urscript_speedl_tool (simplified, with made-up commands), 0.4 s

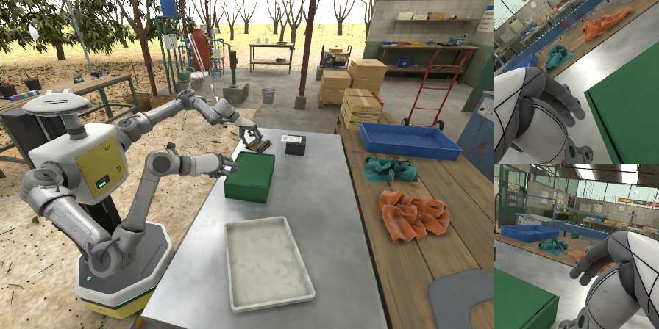R -87 469 673, 39 79 48, 90 -42 -5, 56, tips 13 15 134, 26 87 136, 7 86 136, -11 44 71. L 19 554 1047, 20 98 -7, -95 21 22, 35, tips 14 -25 134, 25 -77 135, 6 -77 135, -11 -43 71. Base. Camera 679, 0 55 84, 100 1 0

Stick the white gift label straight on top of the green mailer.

right: speedl(in_tool([0.001, 0.000, 0.000, 0.00, 0.00, 0.00]), a=5)
right: rq_move(117)
right: set_thumb([0.000, 0.000, 0.000])
right: set_index([0.000, 0.000, 0.000])
right: set_middle([0.000, 0.000, 0.000])
right: set_ring([0.000, 0.000, 0.000])
left: speedl(in_tool([-0.263, -0.106, 0.024, 0.44, 0.24, 0.07]), a=5)
left: rq_move(182)
left: set_thumb([0.002, -0.007, 0.000])
left: set_index([0.000, 0.003, 0.000])
left: set_middle([0.000, 0.002, 0.000])
left: set_ring([0.000, 0.000, 0.003])
set_base([0.000, 0.000, 0.000])
